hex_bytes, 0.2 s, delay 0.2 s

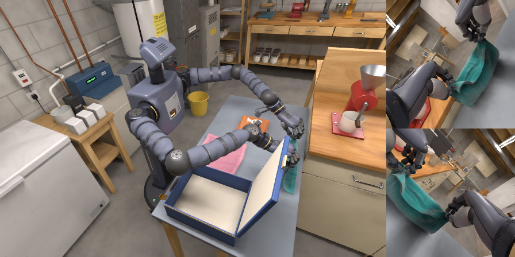R 346 685 553, 33 93 -17, 90 -36 -23, 0, tips 16 42 123, 21 55 125, 4 56 125, -12 51 122, -28 54 109. L 423 685 703, 34 93 -17, -46 32 83, 3, tips 13 -39 123, 21 -57 125, 4 -58 125, -13 -53 122, -28 -54 110. Base. Camera 854, -6 64 77, 100 9 0

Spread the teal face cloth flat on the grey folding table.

82175B83383681C7EEFF480080080080080080080080080080080080080080080085A88E83C7DD831840FFF800800800800800800800800800800800800800800800800800800
